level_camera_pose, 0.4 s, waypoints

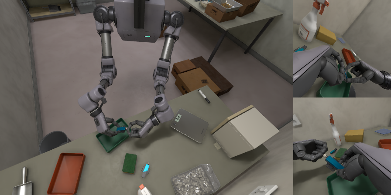R -110 751 300, 73 69 3, 1 3 -100, 13, tips 15 31 124, 22 60 124, 5 57 125, -12 43 55, -28 40 50. L -55 713 290, -93 30 19, 14 -16 98, 0, tips 15 -41 108, 21 -51 110, 5 -43 74, -11 -40 66, -27 -37 59. Base. Camera 871, 5 82 57, 100 -7 0
R472688325573569503501503400013t500500500i500500500m500500500r500500500l500500500 L486678323407530519514484598000t500500500i500500500m500500500r500500500l500500500 B500500500

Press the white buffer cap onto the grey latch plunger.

R473688325573568503501503400000t503536483i499484493m500480488 L484680323407530519514484598000t501495497i499507496m500500495r500500496l500500497
